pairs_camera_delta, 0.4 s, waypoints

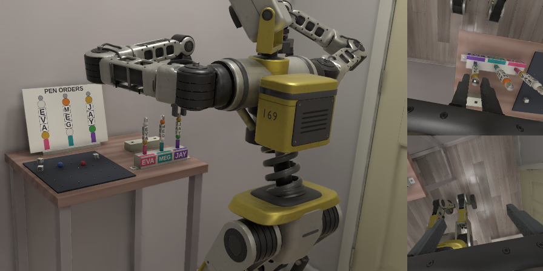R 232 -200 1549, -6 96 28, 79 -13 60, 110. L -77 -74 1471, -6 96 28, -81 12 -57, 21. Base. Camera 501, 6 -96 -28

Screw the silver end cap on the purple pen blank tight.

R: position x=+0 y=+0 z=+0 | L: position x=+0 y=+0 z=+0 rotation rx=+2.9 ry=-46.5 rz=-13.6 | base forward=+0 left=+0 turn_left=+0.0
